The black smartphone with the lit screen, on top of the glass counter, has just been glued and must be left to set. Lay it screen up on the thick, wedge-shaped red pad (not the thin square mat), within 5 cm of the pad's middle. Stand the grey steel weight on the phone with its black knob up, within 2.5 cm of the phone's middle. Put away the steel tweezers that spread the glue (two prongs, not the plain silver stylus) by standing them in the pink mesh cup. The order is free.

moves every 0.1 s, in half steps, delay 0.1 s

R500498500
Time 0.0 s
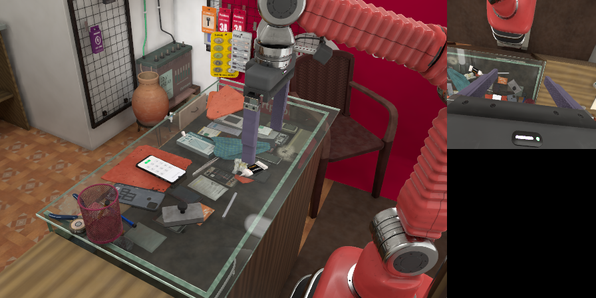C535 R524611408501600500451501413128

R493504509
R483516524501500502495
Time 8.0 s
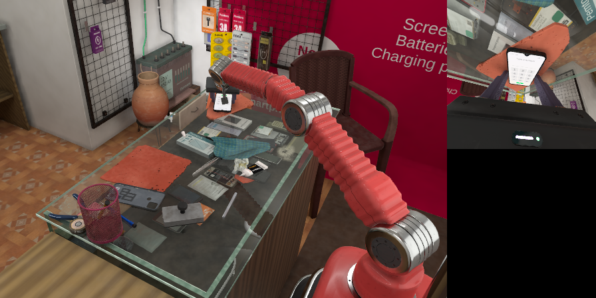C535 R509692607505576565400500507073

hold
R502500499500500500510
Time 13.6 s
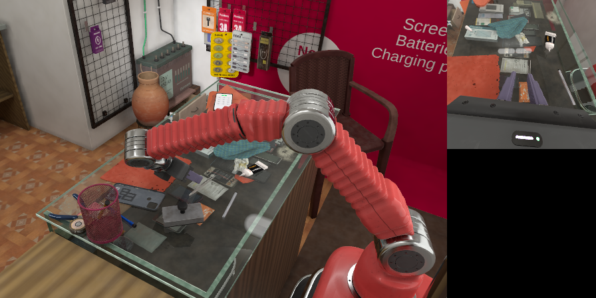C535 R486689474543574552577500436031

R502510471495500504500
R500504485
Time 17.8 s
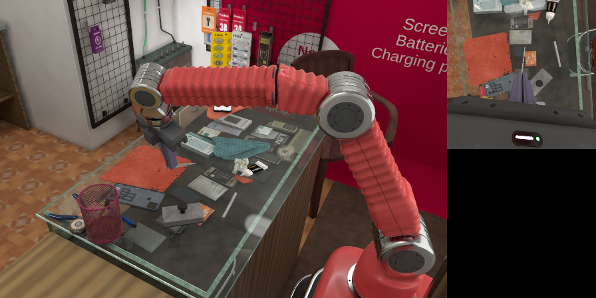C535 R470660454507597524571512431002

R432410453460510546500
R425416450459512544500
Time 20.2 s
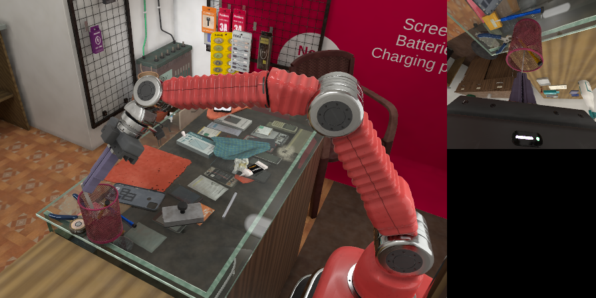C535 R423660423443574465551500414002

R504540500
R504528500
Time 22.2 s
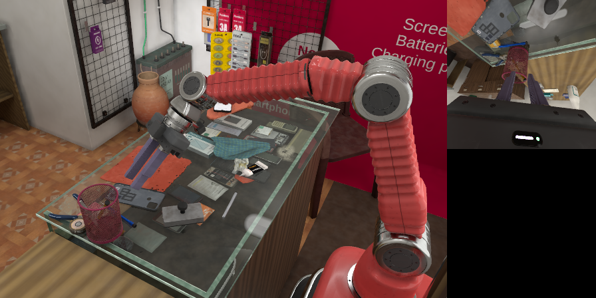C535 R452660432442574466551500414039

R597546529
R582550524
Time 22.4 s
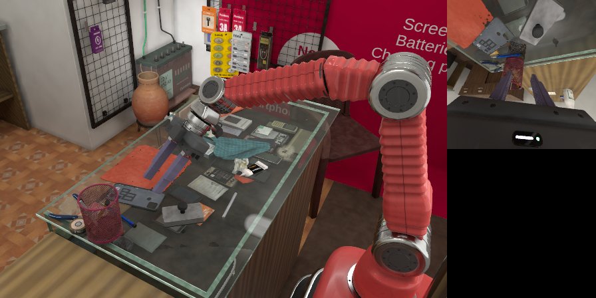C535 R463664435442574466551500414052

R565550518
R548546513
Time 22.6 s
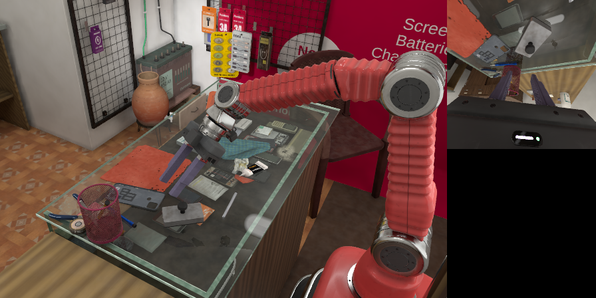C535 R472669438442574466551500414052

R532536509501500497500
R522528506
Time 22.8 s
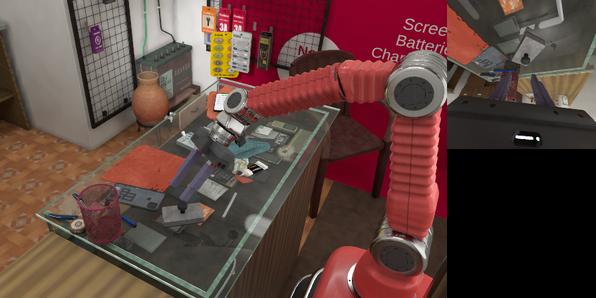C535 R478674439442574466551500414052

R512514504
hold
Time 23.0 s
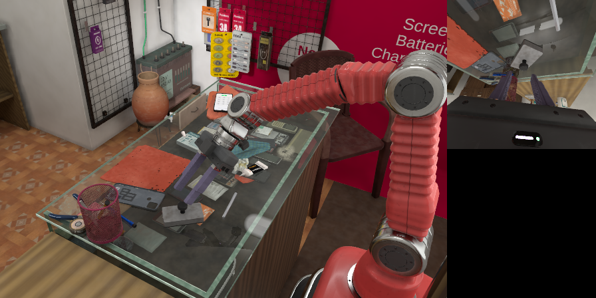C535 R480677440443575466551500414052

hold
hold
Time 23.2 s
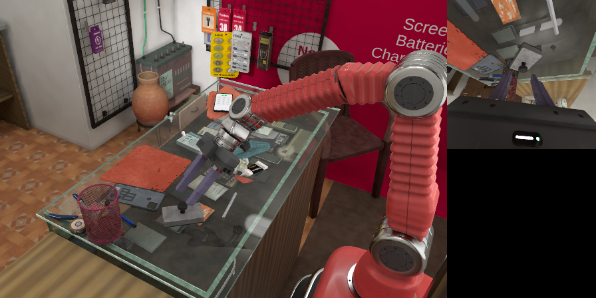C535 R481678440443575466551500414052

R501514497
R502530495500500500494
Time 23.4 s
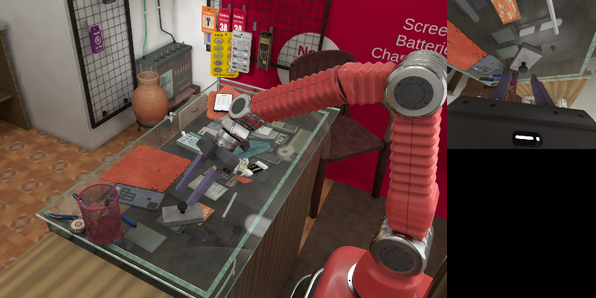C535 R480678440443575467551500414052

R494536491
R487534488500500500490
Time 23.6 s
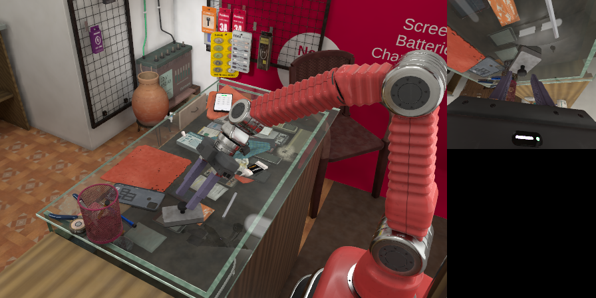C535 R481682439443575466551500414052

R483526489
R486518492
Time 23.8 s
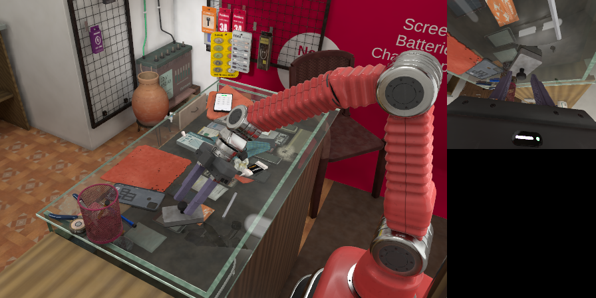C535 R479686438443575466551500414050

hold
hold
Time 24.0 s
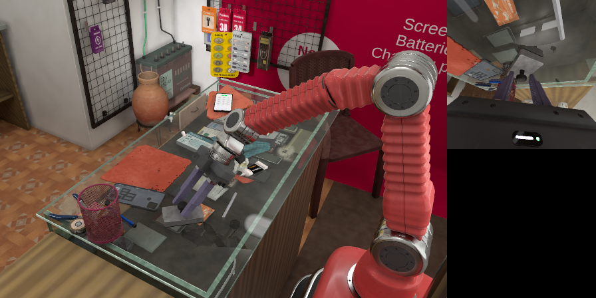C535 R477688438443575466551500414042

hold
R500498500500500500468
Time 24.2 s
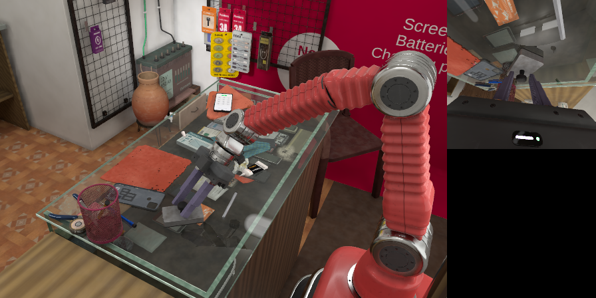C535 R477688438443575466551500414042

hold
hold
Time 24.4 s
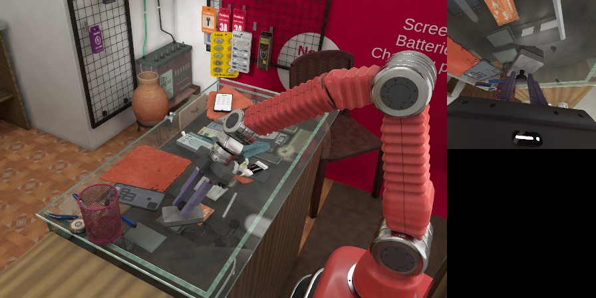C535 R477688438443575466551500414028

hold
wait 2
R500476500
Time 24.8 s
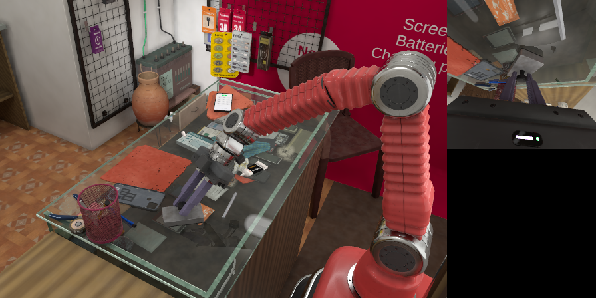C535 R477688438443575466551500414027

R500454506
R501424525501504502500
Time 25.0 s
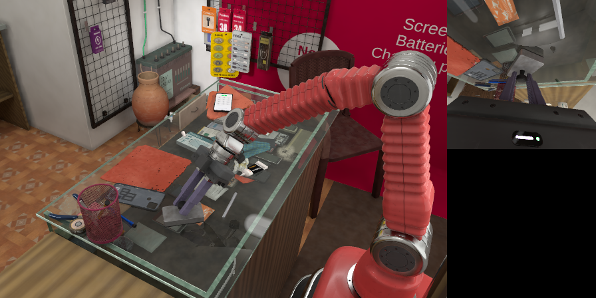C535 R477686438444576466551500414027

R508412548501510502500
R512422581499520503500
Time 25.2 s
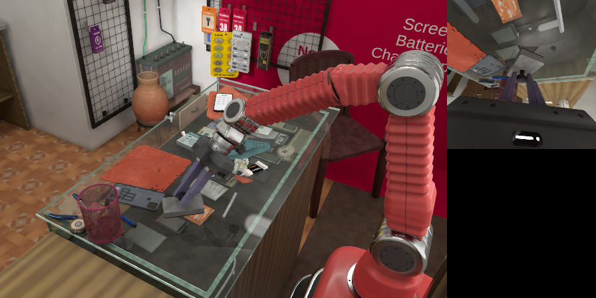C535 R478679441443576468549500413027

R517448609499532503500
R518472628499540503500
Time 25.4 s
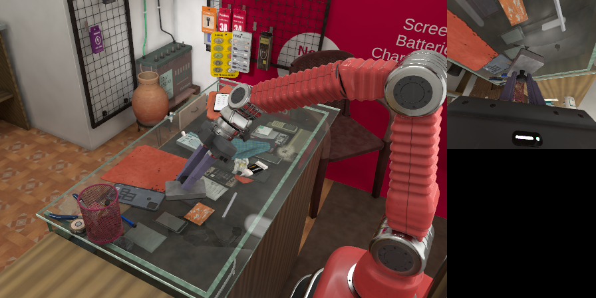C535 R479672450441576472542499409027

R520484634501544502500
R521492636500546500500
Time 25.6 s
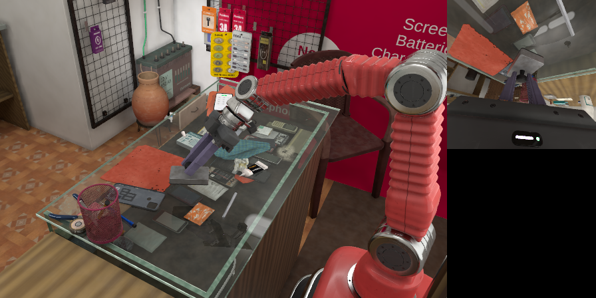C535 R481670464437575481528500404027

R523492635501546502500
R523490635501546502500
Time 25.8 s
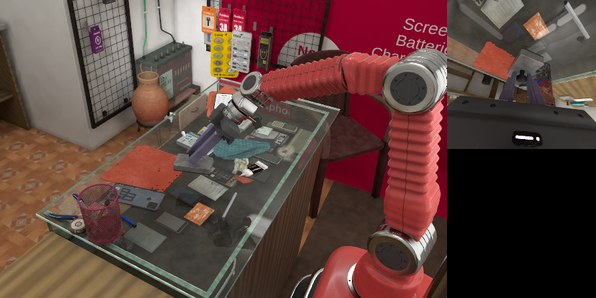C535 R483671478435576492512499401027

R524490637501546502500
R524492637500546500500
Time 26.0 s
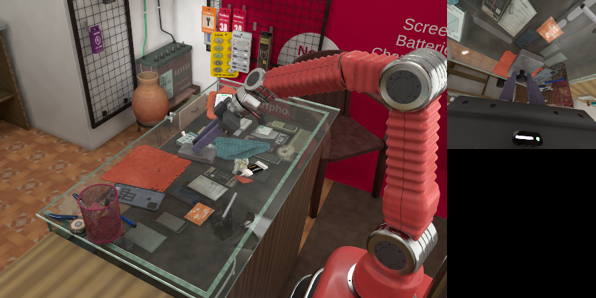C535 R485671492434575503495500400027

R525492636501546502500
R527490634501546502500
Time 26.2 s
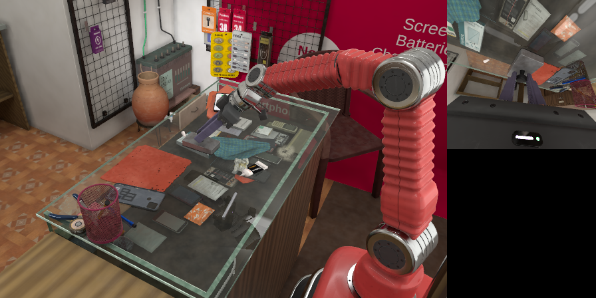C535 R488671506436576513479500402027

R527488634501546502500
R527490635501546502500
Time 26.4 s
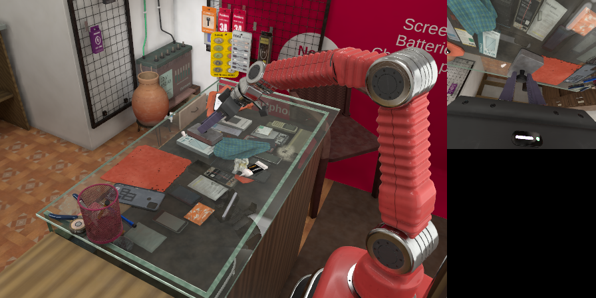C535 R491671520439576523464500407027

R527490634501546502500
R527488634501546502500
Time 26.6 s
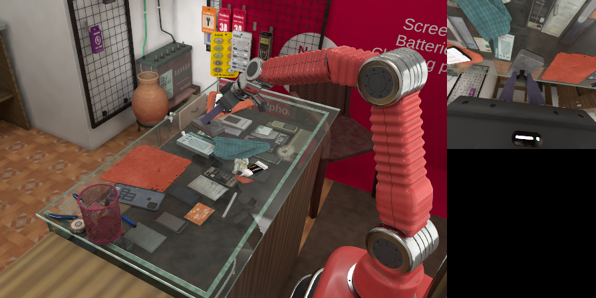C535 R493671534444576533449500414027

R527488634503546501500
R528490633503546503500
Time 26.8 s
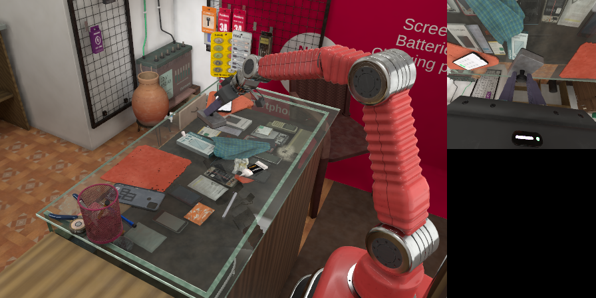C535 R496671548451576542435500424027

R528488631503544503500
R530488630501544504500
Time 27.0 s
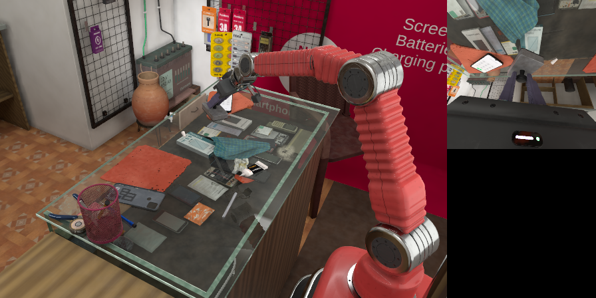C535 R499671562458576550424500436027

R530488630501544502500
R529488628503544501500
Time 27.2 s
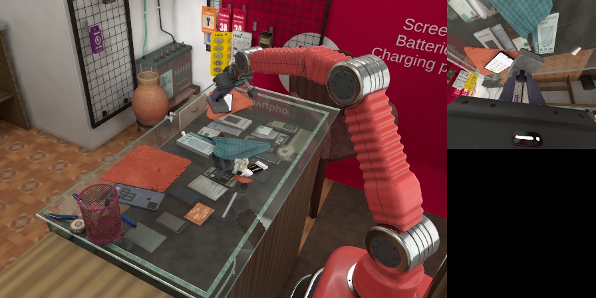C535 R502671575467576555414500449027

R527490623503540503500
R522500612503530503500
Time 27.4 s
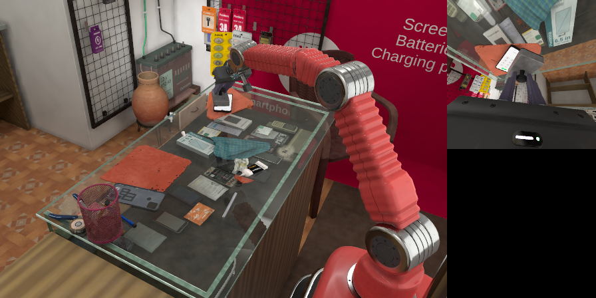C535 R505671588476576560407501463027

R519512598503520503500
R509528572
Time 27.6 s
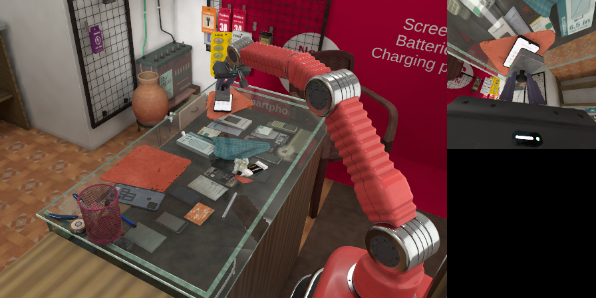C535 R507672600482576562404500472027

R503538546504504500500
R499536524
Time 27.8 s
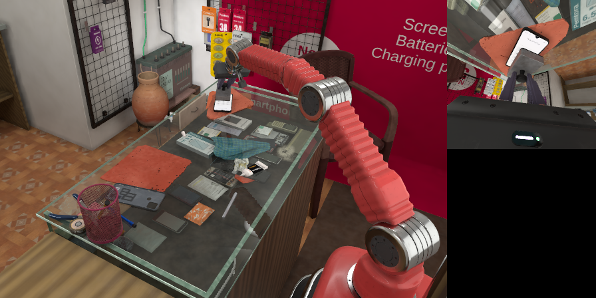C535 R508677606483576563403500474027

R498526511
R499514503
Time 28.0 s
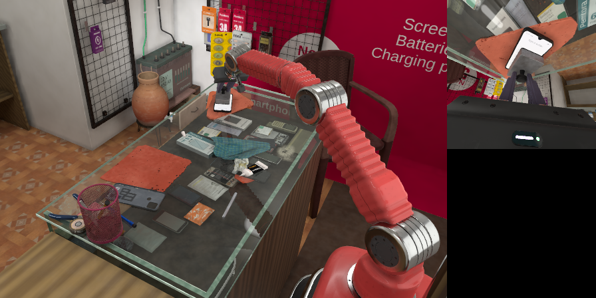C535 R508682609484576564403500475027

R500506500
R501498497
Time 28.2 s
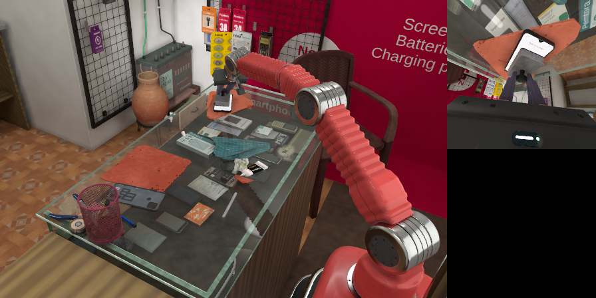C535 R508684609484575564403500475027

hold
hold
